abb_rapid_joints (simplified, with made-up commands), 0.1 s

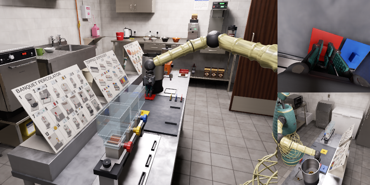R joints 107 51 47 74 -70 -65 -70, 846 -529 42, 0 0 -100, 100 -8 0, 15. Torso joints 616. Base. Camera 642 829 614, 19 -91 -38, -98 -21 0
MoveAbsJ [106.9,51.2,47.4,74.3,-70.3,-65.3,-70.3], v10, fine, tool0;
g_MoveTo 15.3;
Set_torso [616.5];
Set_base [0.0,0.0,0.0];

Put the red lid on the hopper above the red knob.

MoveAbsJ [107.2,51.2,47.4,74.5,-70.3,-65.5,-70.3], v20, fine, tool0;
g_MoveTo 6.7;
